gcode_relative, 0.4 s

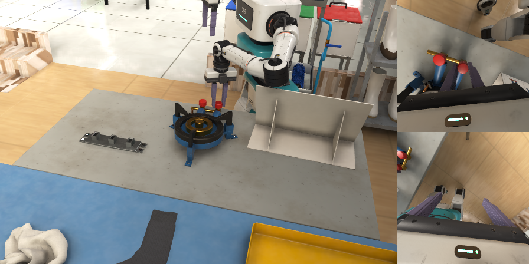R 265 -150 1091, 0 0 -100, 0 -100 0, 128. L 315 223 878, 0 0 -100, -100 2 0, 33. Base. Camera 806 1646 1722, -23 -80 -55, -97 25 3

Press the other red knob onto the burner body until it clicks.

T2 G91 G1 X-0.1 Y0.2 Z-10.4 A0.0 B0.0 C0.0 S0.0
